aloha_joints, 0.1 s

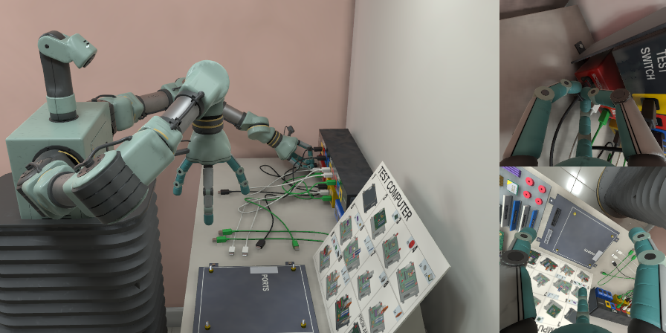R joints 123 53 -88 111 -113 138 100, 388 -270 304, 0 0 -100, 0 100 0, 142, tips 0 -82 147, 71 41 147, -71 41 147. L joints 91 56 -123 66 -115 10 38, 708 516 30, 81 2 -58, 58 0 81, 7, tips 0 5 141, 14 -3 144, -15 -3 144. Torso joints 303. Base. Camera 445 -1233 805, 2 91 -41, 100 -2 0
[1.594, 0.982, -2.148, 1.148, -2.001, 0.182, 0.656, 0.05, 0.000, 0.005, 0.141, 0.014, -0.003, 0.144, -0.015, -0.003, 0.144, 2.150, 0.927, -1.544, 1.939, -1.972, 2.413, 1.753, 1.00, 0.000, -0.082, 0.147, 0.071, 0.041, 0.147, -0.071, 0.041, 0.147, 0.303, 0.000, 0.000, 0.000]

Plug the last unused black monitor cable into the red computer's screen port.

[1.598, 0.971, -2.163, 1.133, -1.970, 0.171, 0.643, 0.06, 0.000, 0.002, 0.140, -0.017, 0.003, 0.124, 0.016, 0.002, 0.124, 2.149, 0.925, -1.546, 1.936, -1.973, 2.412, 1.752, 1.00, 0.000, -0.082, 0.147, 0.071, 0.041, 0.147, -0.071, 0.041, 0.147, 0.303, 0.000, 0.000, 0.000]
